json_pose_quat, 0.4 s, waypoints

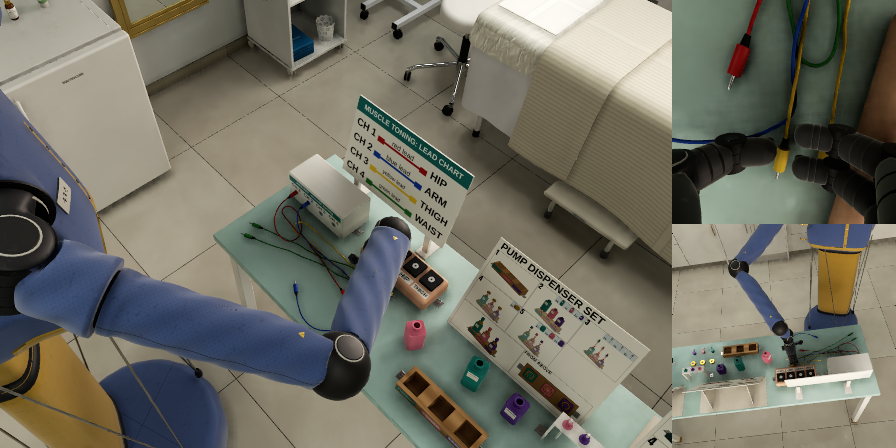R 786 -167 840, 5 7 -100, 89 46 8, 13, tips 0 -18 156, 15 18 159, -15 18 159. Base. Camera 344 -920 2337, 24 55 -80, 92 -39 0
{"arm": {"position": [0.786, -0.167, 0.840], "rotation": [0.002, 0.519, 0.854, 0.045], "gripper": 0.013, "thumb": [0.000, -0.018, 0.156], "index": [0.015, 0.018, 0.159], "middle": [-0.015, 0.018, 0.159]}, "base": [0.000, 0.000, 0.000]}

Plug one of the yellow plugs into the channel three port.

{"arm": {"position": [0.787, -0.171, 0.833], "rotation": [-0.008, 0.521, 0.852, 0.055], "thumb": [0.000, -0.018, 0.158], "index": [0.015, 0.017, 0.160], "middle": [-0.015, 0.017, 0.160]}}
